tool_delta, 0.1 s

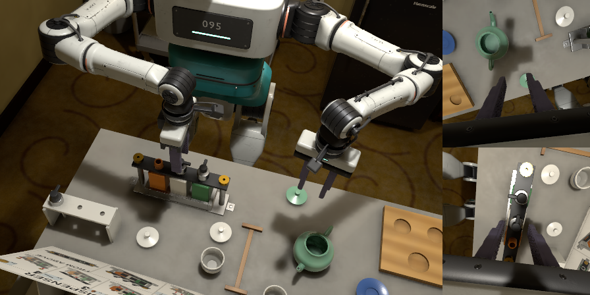R -54 935 645, 0 100 0, -23 0 -97, 48. L 266 928 566, 0 100 0, -90 0 43, 42. Base. Camera 1110, 4 81 59, 100 -5 0

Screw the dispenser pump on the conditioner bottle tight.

R500500496500500476500 L500500500 B500500500
